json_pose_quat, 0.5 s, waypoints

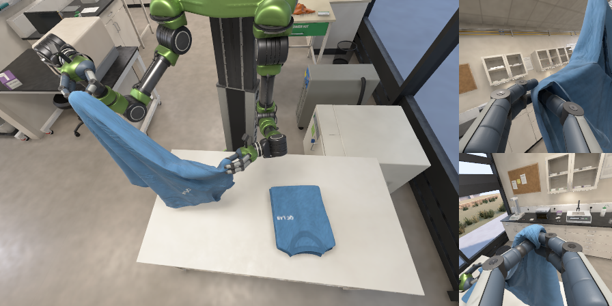R 617 -191 1609, 77 60 -20, 61 -79 -6, 0, tips 0 -10 145, 12 6 147, -12 5 146. L 557 193 1326, 88 -37 31, -24 -89 -39, 0, tips 0 5 145, 12 -4 147, -12 -3 146. Base. Camera 881 370 1960, -50 -25 -83, -34 94 -8
{"right": {"position": [0.617, -0.191, 1.609], "rotation": [0.225, -0.741, -0.230, -0.589], "gripper": 0.000, "thumb": [0.000, -0.010, 0.145], "index": [0.012, 0.006, 0.147], "middle": [-0.012, 0.005, 0.146]}, "left": {"position": [0.557, 0.193, 1.326], "rotation": [0.010, -0.541, 0.235, -0.808], "gripper": 0.000, "thumb": [0.000, 0.005, 0.145], "index": [0.012, -0.004, 0.147], "middle": [-0.012, -0.003, 0.146]}, "base": [0.000, 0.000, 0.000]}

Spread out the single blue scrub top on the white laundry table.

{"right": {"position": [0.622, -0.234, 1.544], "rotation": [0.216, -0.759, -0.226, -0.572], "thumb": [0.000, 0.021, 0.126], "index": [0.012, -0.019, 0.133], "middle": [-0.012, -0.019, 0.133]}, "left": {"position": [0.565, 0.216, 1.366], "rotation": [-0.088, -0.657, 0.238, -0.710], "thumb": [0.000, -0.026, 0.125], "index": [0.012, 0.022, 0.132], "middle": [-0.012, 0.022, 0.132]}}
